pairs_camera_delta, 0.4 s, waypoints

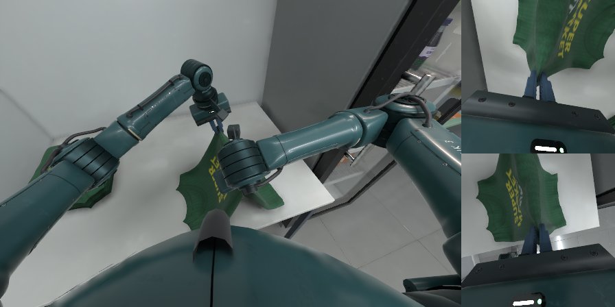R 30 66 459, 7 24 97, 92 -40 4, 7. L -41 -81 592, 20 53 83, -92 40 -4, 7. Base. Head -4 48. Camera 1423, 0 -67 -74

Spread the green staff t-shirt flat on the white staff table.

R: position x=-1 y=-30 z=-29 rotation rx=+0.1 ry=+0.4 rz=-0.4 grip=-1 | L: position x=-4 y=-30 z=-30 rotation rx=+1.9 ry=+2.7 rz=-3.9 grip=-2 | base forward=+0 left=+0 turn_left=+0.0 | head pan=-0.1 tilt=+0.0
